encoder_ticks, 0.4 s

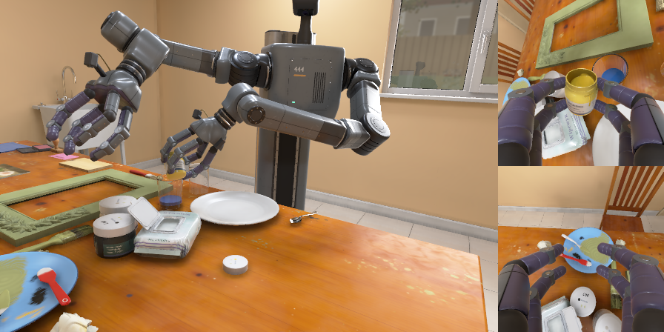R joints 49 106 -49 105 -117 56 -35, 599 -660 1021, 57 -48 -67, -64 -77 0, 56, tips 22 -38 176, 22 38 176, -22 38 176, -22 -38 176. L joints 54 -14 -71 75 -115 63 -155, 356 -477 905, -12 -69 -71, -66 60 -46, 42, tips 23 31 175, 22 -31 175, -22 -31 175, -22 32 175. Torso joints 571. Camera 1257 -475 1147, -94 22 -26, 22 98 4
2608,3252,1492,3246,711,2689,1654,56,22,-38,176,22,38,176,-22,38,176,-22,-38,176,2665,1884,1236,2905,740,2761,283,42,23,31,175,22,-31,175,-22,-31,175,-22,32,175,571

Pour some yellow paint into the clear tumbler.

2609,3253,1492,3247,712,2688,1655,57,22,-38,176,22,38,176,-22,38,176,-22,-37,176,2670,1884,1229,2912,728,2759,292,28,22,6,165,22,7,159,-22,7,159,-22,-7,159,571
